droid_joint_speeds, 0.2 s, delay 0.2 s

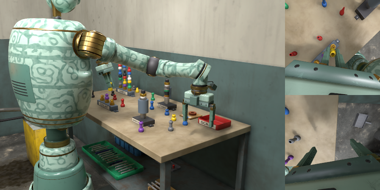R joints 73 15 92 93 72 117 33, 262 -635 942, 0 0 -100, 0 -100 0, 110. L joints 81 22 -87 121 95 -91 54, 356 -23 993, 11 -33 -94, -95 -32 0, 18. Torso joints 369. Base. Camera -742 -1181 1347, 74 62 -25, 64 -77 -1

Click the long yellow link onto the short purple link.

[0.00, 0.00, 0.00, 0.00, 0.00, 0.00, 0.00, 0.00, -0.04, 0.09, -0.07, 0.02, -0.11, -0.02, 0.25, 1.00, 0.000, 0.000, 0.000, 0.00]
